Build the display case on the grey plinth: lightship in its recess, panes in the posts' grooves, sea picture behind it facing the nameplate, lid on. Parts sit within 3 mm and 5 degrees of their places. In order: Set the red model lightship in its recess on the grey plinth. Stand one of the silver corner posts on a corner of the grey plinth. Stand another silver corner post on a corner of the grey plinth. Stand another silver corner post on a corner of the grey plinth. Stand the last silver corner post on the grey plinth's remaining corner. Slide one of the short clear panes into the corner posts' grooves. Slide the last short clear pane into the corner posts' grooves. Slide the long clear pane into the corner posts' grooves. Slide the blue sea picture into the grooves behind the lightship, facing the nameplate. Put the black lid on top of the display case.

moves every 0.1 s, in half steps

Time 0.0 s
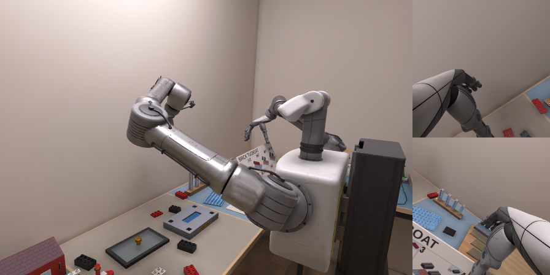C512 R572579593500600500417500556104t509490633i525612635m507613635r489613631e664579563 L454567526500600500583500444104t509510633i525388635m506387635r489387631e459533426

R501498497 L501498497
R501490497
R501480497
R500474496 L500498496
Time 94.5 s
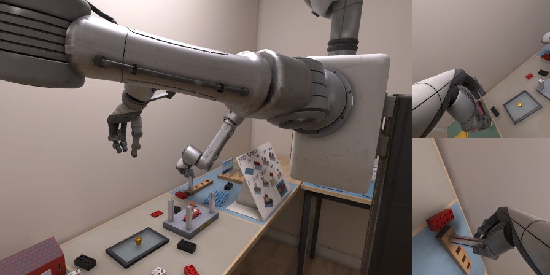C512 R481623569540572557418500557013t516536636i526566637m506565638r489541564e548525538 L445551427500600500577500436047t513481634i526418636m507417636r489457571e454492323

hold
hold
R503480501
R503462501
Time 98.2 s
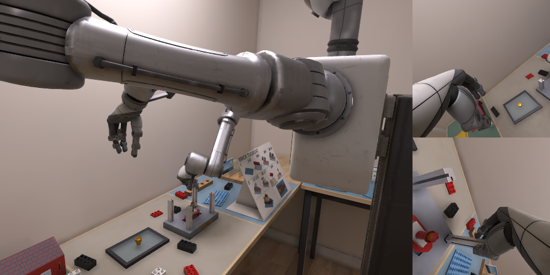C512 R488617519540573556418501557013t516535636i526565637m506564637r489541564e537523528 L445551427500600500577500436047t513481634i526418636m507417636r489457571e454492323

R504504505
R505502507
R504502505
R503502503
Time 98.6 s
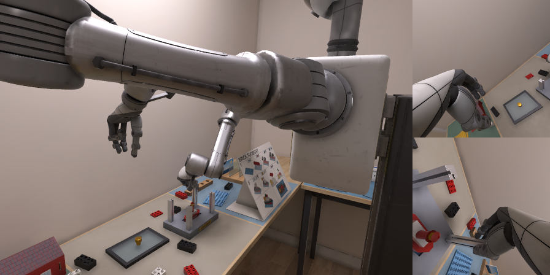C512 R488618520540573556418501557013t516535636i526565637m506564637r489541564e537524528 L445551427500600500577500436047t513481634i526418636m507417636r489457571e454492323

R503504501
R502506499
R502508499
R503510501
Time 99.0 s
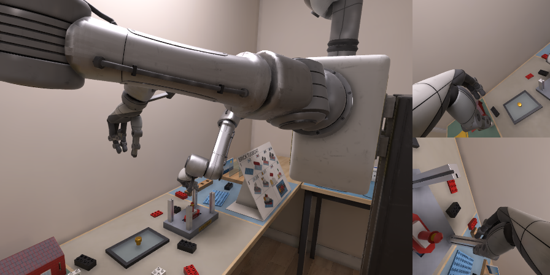C512 R488620520540573556418501557013t516535636i526565637m506564637r489541564e537525528 L445551427500600500577500436047t513481634i526418636m507417636r489457571e454492323

R503510501500498500500e495502493
R502508499
R502508499
R504510498
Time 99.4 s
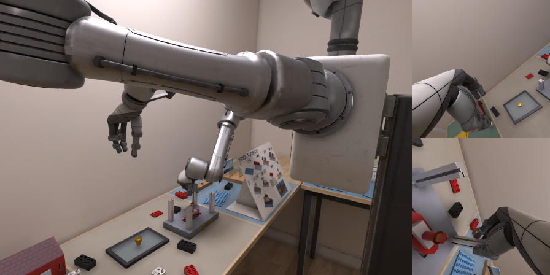C512 R488622520540573556418502557013t516535636i526565637m506564637r489541564e536526527 L445551427500600500577500436047t513481634i526418636m507417636r489457571e454492323

hold
R504502500
R503498503
hold
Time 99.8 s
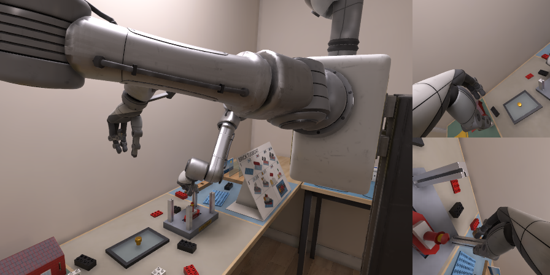C512 R488622520540573556417501556013t516535636i526565637m505564637r489541564e536527527 L445551426500600500577500436047t513481634i526418636m507417636r489457571e454492324

hold
hold
hold
hold
R504498500t500502499i499497499m500495498
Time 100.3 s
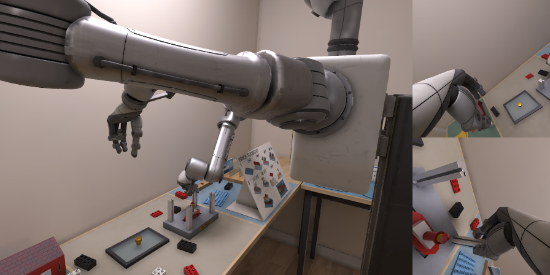C512 R488622520540573556417502556014t516535636i526565637m505564637r489541564e536527527 L445551426500600500577500436047t513481634i526418636m507417636r489457571e454492323

Rt500499500i500499500m500499500
Ri500501500m500501500
Rt500501500
R502496499t500501500i500502500m500502500
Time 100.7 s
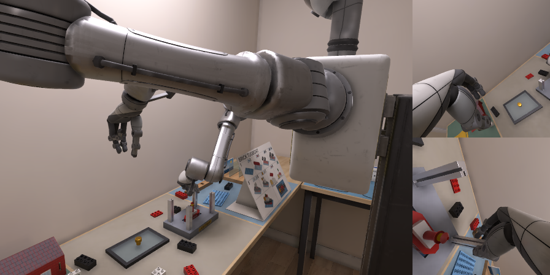C512 R488622520540573556418502557017t515533636i526566637m505566637r489541564e537527527 L445551427500600500577500436047t513481634i526418636m507417636r489457571e454492323

Rt500499500i500502500
Rt499496499i500505499m500505499
R504498500t499495499i500506499m500506499r500501504
R504496500t499495499i500506499m501506499r500501505
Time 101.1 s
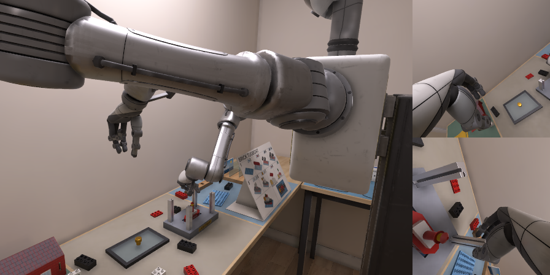C512 R488622520540573556417502556026t515529635i526571636m506571636r489541566e536526527 L445551427500600500577500436047t513481634i526418636m507417636r489457571e454492323

R503492501t500498499i500503499m501503499r500501505
R503480501t500500499r500502504
R503468501
R503458501i500499500
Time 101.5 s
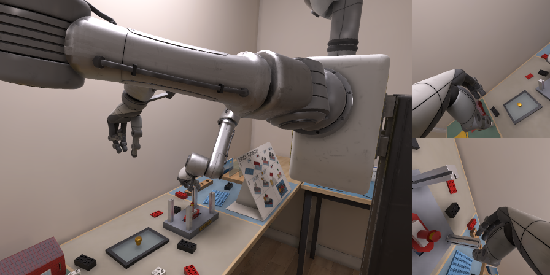C512 R488617520539573556417501556029t515528634i526573635m506573636r489543571e537524528 L445551427500600500577500436047t513481634i526418636m507417636r489457571e454492323

R503454501
R503468501
hold
hold
hold
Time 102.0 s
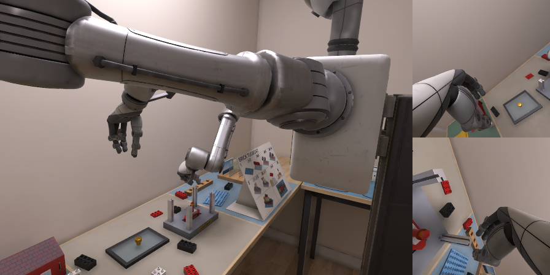C512 R488612520540573556417502556028t515528634i525572635m506573636r489543571e538520530 L445551427500600500577500436047t513481634i526418636m507417636r489457571e454492323

hold
R504478500t500499500i500501500m500501500e498484501
R504456500e501464506
R503434501e505450511
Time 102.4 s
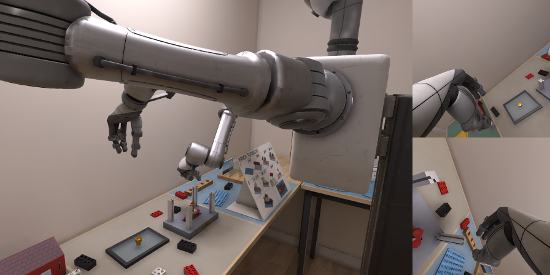C512 R489606520539573556417502556030t515527634i525573635m506574636r489543571e538516531 L445551427501600500577500436047t513481634i526418636m507417636r489457571e454492323

R503420501e507448512
R501414502e509442511
R503422501e508446508
R502440499
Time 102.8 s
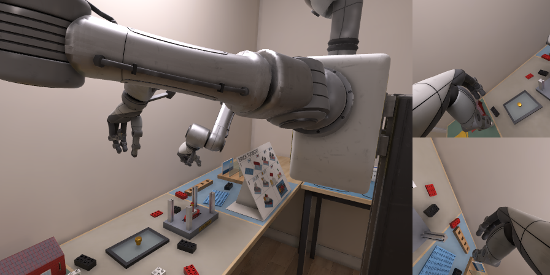C512 R488589520539573556417501556030t515527634i525573635m506574636r489543571e540504533 L445551427500600500577500436047t513481634i526418636m507417636r489457571e454492323

R503458501
R503478501
hold
hold
hold
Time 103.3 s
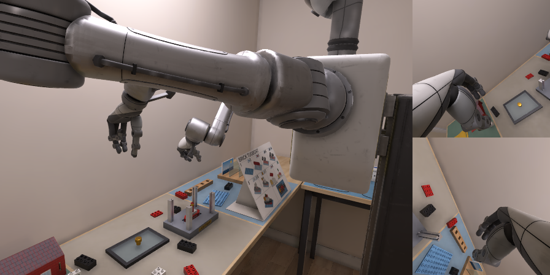C512 R488585520540573556417502556030t515527634i525573635m506574636r489543571e541500534 L445551427500600500577500436047t513481634i526418636m507417636r489457571e454492323

R505500502499502498500
R509506516495504493500
R518518540487508486500e525514522
R530530568477514477500e549526542
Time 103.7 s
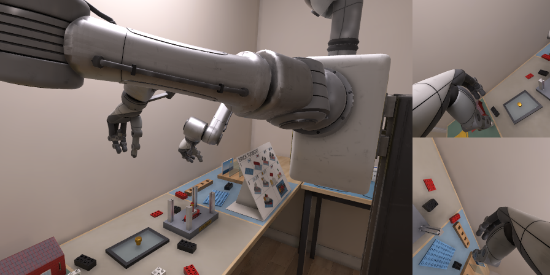C512 R491588525548573549421512560030t515527634i525573635m507574636r489543571e543501536 L445551426500600500577500436047t513481634i526418636m507417636r489457571e454492324

R544542592468518471500e567538554
R561548615457520471500e585538559
R580552633448520475500e608536562
R596548646441518484500e627538560
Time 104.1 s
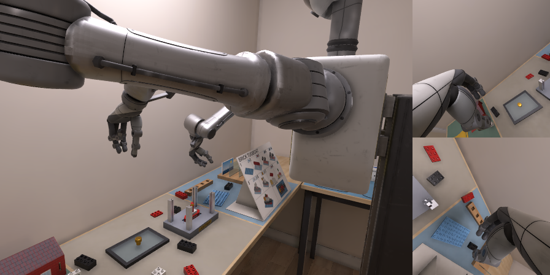C512 R506599550568572515436549560030t515527634i525573635m507574636r489543571e562509548 L444551427500600500577500436047t513481634i526418636m507417636r489457571e454492323

R615542659437518497500e637538554
R629530671444516511500e645524542
R642516676457514525500e642510530
R650498674471514534500e641504517
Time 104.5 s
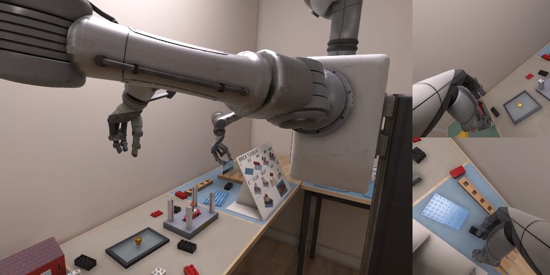C512 R534605585559577478436562545030t515527634i525573635m506574636r489543571e594513558 L445551427500600500577500436047t513481634i526418636m507417636r489457571e454492323

R653478665486512537500e627492506
R649464651499510538500e612484497
R633454630510508533500
R612458602514506522500
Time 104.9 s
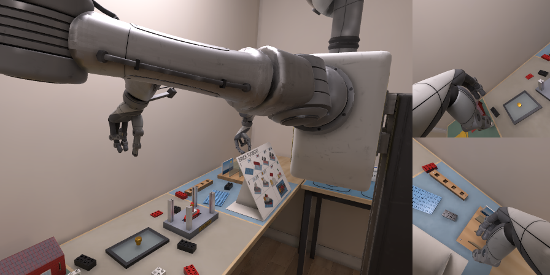C512 R564598616536590474426544550030t515527634i525573635m506574636r489543571e620510557 L445551427500600500577500436047t513481634i526418636m507417636r489457571e454491323

R581464570513504514500
R545476537508502509500
R516488511
hold
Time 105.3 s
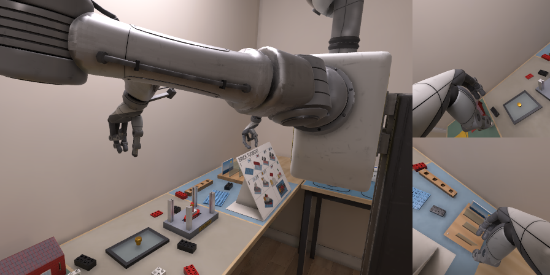C512 R572594624530593478424537553030t515527634i525573635m506574636r489543571e627507556 L445551427500600500577500436047t513481634i526418636m507417636r489457571e454491324

hold
hold
hold
hold
R499498494
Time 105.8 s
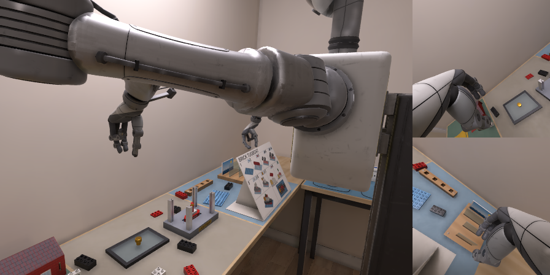C512 R572594624530593478424537553030t515527634i525573635m506574636r489543571e627507556 L445551427500600500577500436047t513481634i526418636m507417636r489457571e454491324

hold
hold
R500496496
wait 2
R501516497
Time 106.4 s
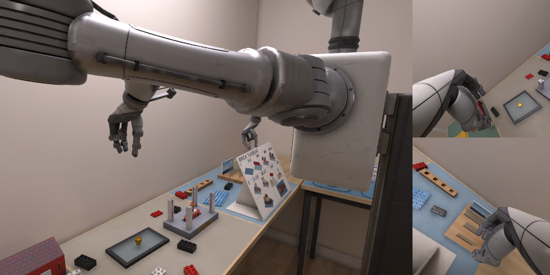C512 R572594623531593478424537553030t515527634i525573635m506574636r489543571e627507556 L445551427500600500577500436047t513481634i526418636m507417636r489457571e454491324

R499540498
R499564498
R499578498
R500582496
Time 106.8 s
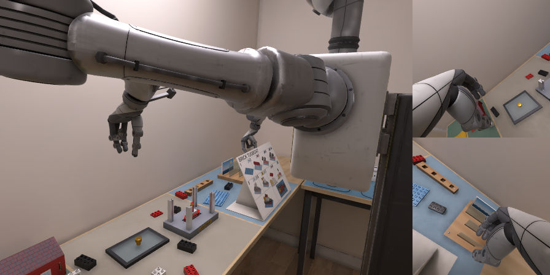C512 R572607623531593478424538553030t515527634i525573635m506574636r489543571e623515557 L445551427500600500577500436047t513481634i526418636m507417636r489457571e454491324

R500574496502500499500
R503560497
R503550497
R500540496
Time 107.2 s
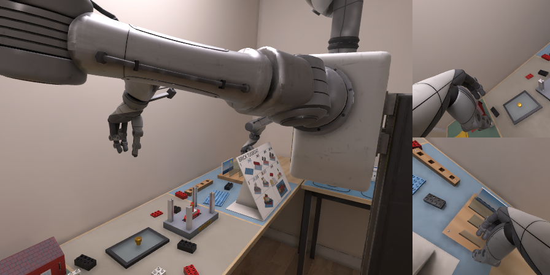C512 R572622623531593478424538553030t515527634i525573635m506574636r489543571e618525556 L445551427500600500577500436047t513481634i526418636m507417636r489457571e454491324

R500532496
R501516497
hold
hold
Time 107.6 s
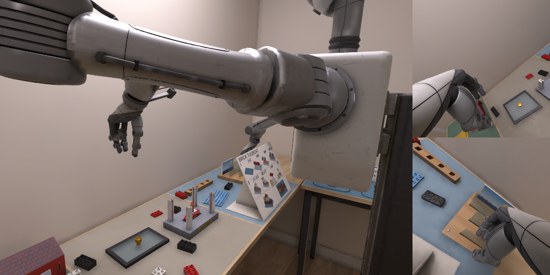C512 R572626623530593479424537553030t515527634i525573635m506572635r489543571e617528556 L445551427500600500577500436047t513481634i526418636m507417636r489457571e454491324

hold
R496508500m501503500
R494512501497500497500
R495512498
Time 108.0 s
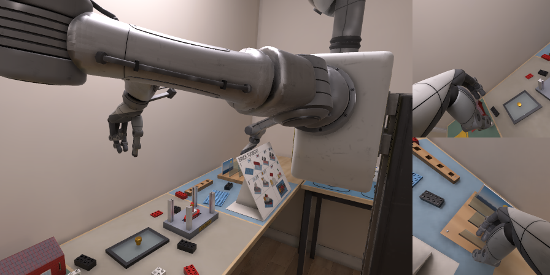C512 R572626624530593480424536554028t515527634i525573635m507569634r489543571e616529555 L445551426500600500577500436047t513481634i526418636m507417636r489457571e454491324

Rm500507501
R497512497m500508501
Rm500510501
Rm500511502
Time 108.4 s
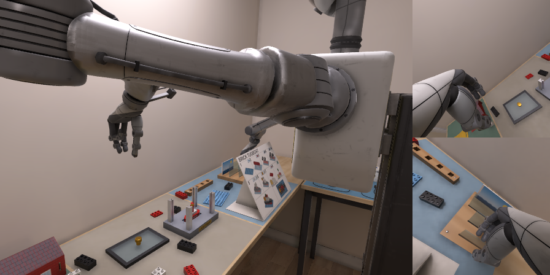C512 R572626624529594480424535554027t515527634i525573635m507568634r489543571e616529555 L445551426500600500577500436047t513481634i526418636m507417636r489457571e454491324

R497516497493498494500m500512502
R494520496491496493500m500513502
Rm500514502
Rm500515502
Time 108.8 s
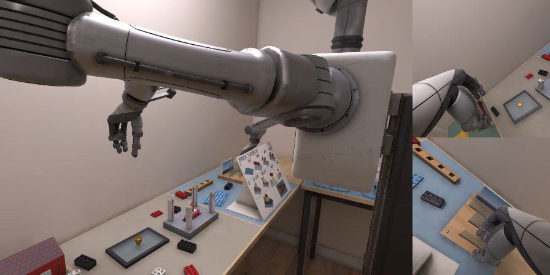C512 R572626624529594480423535553028t515527634i525573635m506569634r489543571e615530555 L445551426500600500577500436047t513481634i526418636m507417636r489457571e454492324

Rm500516502
Rm500517502
R494522496492498491500m500518502
R494524496489498490500m501519502
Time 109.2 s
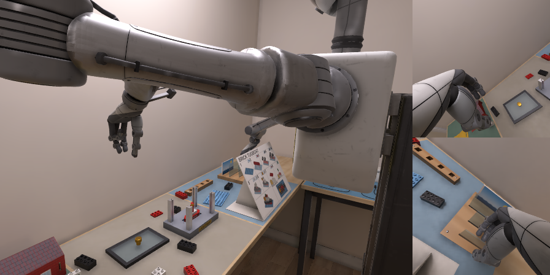C512 R572626624529594480423535553028t515527634i525573635m506569634r489543571e615530555 L445551426500600500577500436047t513481634i526418636m507417636r489457571e454492324

R491528495488500488500m501520502
R491530495488500488500m501520502
R491530495488498488500m501521502
Rm501522501
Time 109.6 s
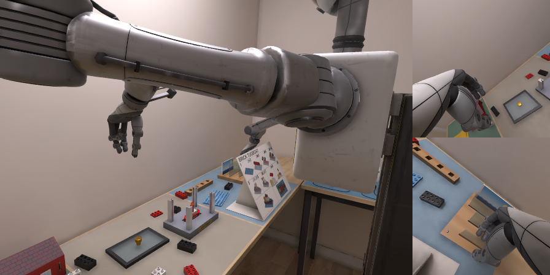C512 R572626624529593480424536554028t515527634i525573635m507570635r489543571e614531555 L445550425500600500577500436047t513481634i526418636m507417636r489457571e454492324

hold
Rt501508500i500496500m500504501r500499496
Ri501496500m500498501
Rt501509500i501495500m500500501
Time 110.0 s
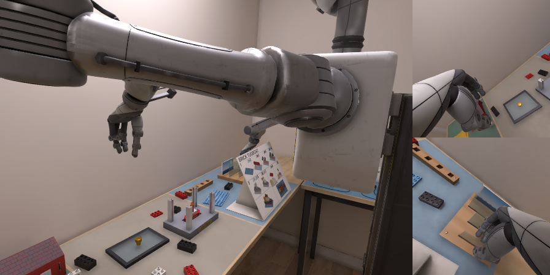C512 R571626624529594480424535554016t516534634i526570635m506562634r489542567e613531555 L445551426500600500577500436047t513481634i526418636m507417636r489457571e454492324

Rt502510500i500495500m500504501r500499497
Rt502510499i499495499r500499497
Rt502511498i499494499r500499497
Rt502512497i499494499r500499498
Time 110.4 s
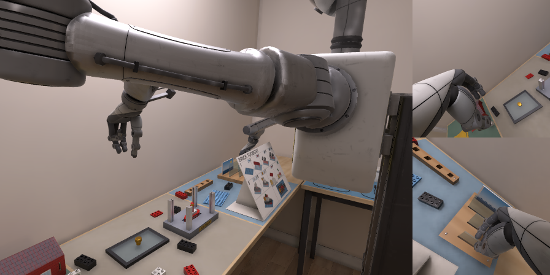C512 R570626624530593479424536554002t517543634i525563634m506560633r489541564e612531555 L445551426500600500577500436047t513481634i526418636m507417636r489457571e454492324

Rt503516495i499494499m500506502
Rt503517494i499493498
Rt504518493i499492497
hold
Rt504518492i498492497
hold
R502526490
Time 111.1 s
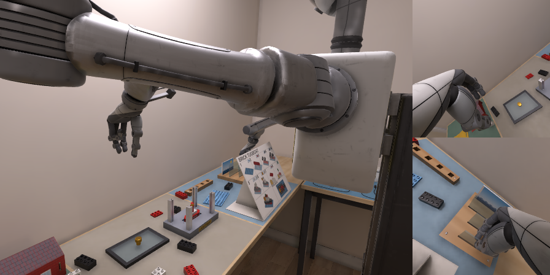C512 R570626624530593479424537553000t518546633i525561634m506561633r489541563e612531555 L445551426500600500577500436047t513481634i526418636m507417636r489457571e454492324

R502512490e470504500
R501494493
R499472494
R498452496t501504498m500502500
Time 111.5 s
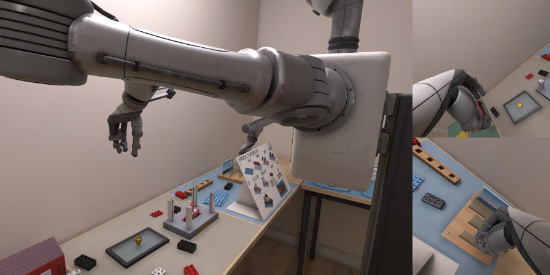C512 R570623624533591476425541552000t518547633i525562635m506565634r489541563e613528556 L444551428500600500577499436047t513481634i526418636m507417636r489457571e454492324

R500448496t501504498i499493498m500499500
R501458493t501505498m500499500
R501476493t501507497m500498499
Rt502510496
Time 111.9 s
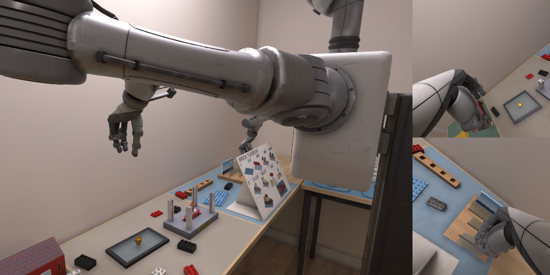C512 R570616624534591475425542551000t518546633i525560635m506565634r489541563e614523557 L445550427500600500577500436047t513481634i526418636m507417636r489457571e454491323

Rt502512496m500499500
hold
hold
hold
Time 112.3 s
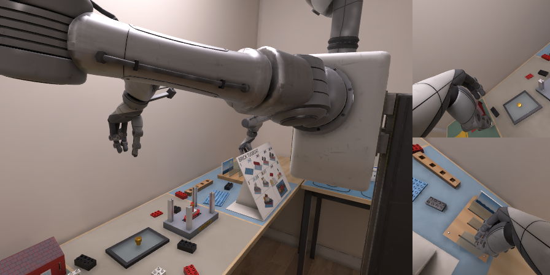C512 R570616624534591475425542551000t518548633i525562635m506566635r489541563e614523557 L445551427500600500577500436047t513481634i526418636m507417636r489457571e454491324

hold
R503496497
hold
hold
hold
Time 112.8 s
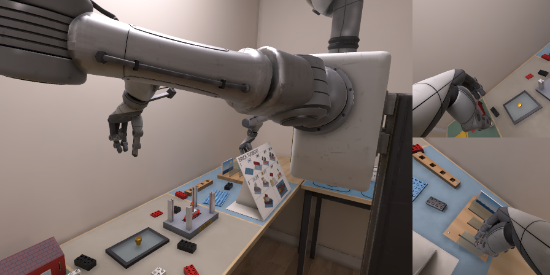C512 R570616624534591475425542551000t518548633i525562635m506566635r489541563e614523557 L445551427500600500577500436047t513481634i526418636m507417636r489457571e454491324

R494478485500492500500
R485458471501484502500
R471456447501482502500
R456466423499480503500e524462500
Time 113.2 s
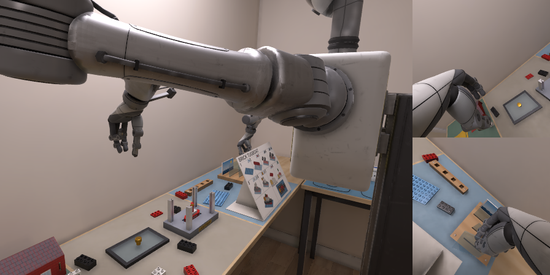C512 R566610617536591479420542543000t518548633i525562635m506566635r489541563e620517557 L445551427500600500577500436047t513481634i526418636m507417636r489457571e454491324

R443476409499478503500e515468500
R439480405499478503500e507480501
R441484404499478503500e501488502
R441484404499478503500e496492502
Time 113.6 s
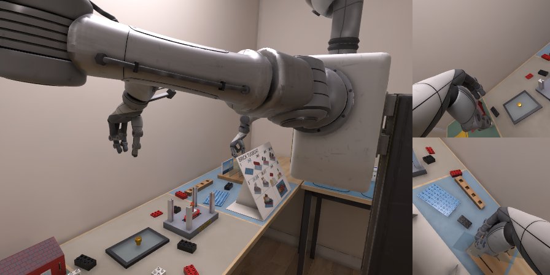C512 R552606597538592486413540528000t518548633i525562635m506566635r489541563e623511557 L445551427500600500577500436047t513481634i526418636m507417636r489457571e454492324

R441484406497478503500e489494500
R441482404497476503500
R441482404499476503500
R442488403499478503500
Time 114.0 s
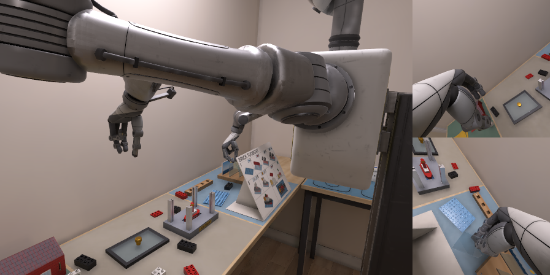C512 R539603577538592492409539512000t518548633i525562635m506566635r489541563e622510557 L445551427500600500577499436047t513481634i526418636m507417636r489457571e454491324

R441484406499478503500
R441484406499478503500
R441484406499478503500e456512504
R444484407499478503500e451510504
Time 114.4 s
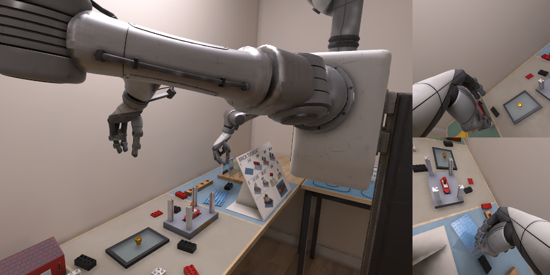C512 R526600557537593499407537497000t518548633i525562635m506566635r489541563e615512558 L445551427500600500577500436047t513481634i526418636m507417636r489457571e454491324

R443482405499476503500e444512502
R441482406499476503500
R442484407499478503500
R444486407499478503500
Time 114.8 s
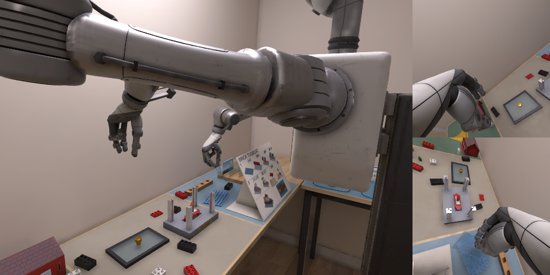C512 R513597538535593505409536481000t518548633i525562635m506566635r489541563e603515558 L445551427500600500577500436047t513481634i526418636m507417636r489457571e454491324

R444484407499478503500
R444484407499478503500
R443484405497478503500e419512485
R444484407499478503500
